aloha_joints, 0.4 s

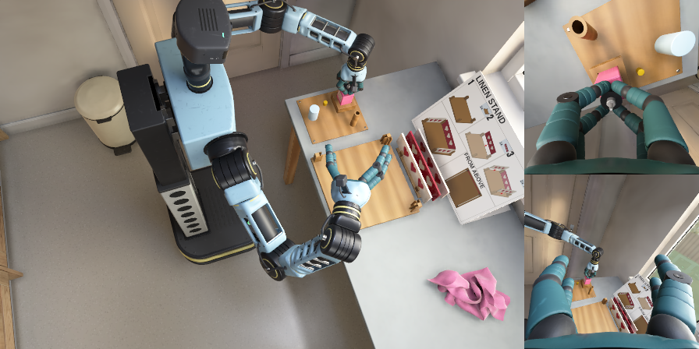R joints 16 52 53 117 -54 89 -131, 347 -335 537, 54 84 -7, 78 -47 41, 112, tips 19 -66 131, 19 66 131, -19 66 131, -19 -66 131. L joints 76 12 -80 59 -105 89 -157, 571 65 115, 0 0 -100, -92 39 0, 0, tips 19 7 130, 19 -9 130, -19 -10 130, -19 9 131. Torso joints 742. Base. Camera -4 -662 1475, 12 34 -93, 95 -31 1
[1.327, 0.211, -1.391, 1.031, -1.841, 1.548, -2.746, 0.00, 0.019, 0.007, 0.130, 0.019, -0.009, 0.130, -0.019, -0.010, 0.130, -0.019, 0.009, 0.131, 0.280, 0.905, 0.922, 2.036, -0.950, 1.556, -2.294, 1.00, 0.019, -0.066, 0.131, 0.019, 0.066, 0.131, -0.019, 0.066, 0.131, -0.019, -0.066, 0.131, 0.742, 0.000, 0.000, 0.000]

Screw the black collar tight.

[1.326, 0.211, -1.391, 1.030, -1.841, 1.548, -2.748, 0.12, 0.019, 0.016, 0.131, 0.019, -0.017, 0.131, -0.019, -0.016, 0.131, -0.019, 0.017, 0.130, 0.280, 0.905, 0.921, 2.036, -0.950, 1.555, -2.294, 1.00, 0.019, -0.066, 0.131, 0.019, 0.066, 0.131, -0.019, 0.066, 0.131, -0.019, -0.066, 0.131, 0.742, 0.000, 0.000, 0.000]
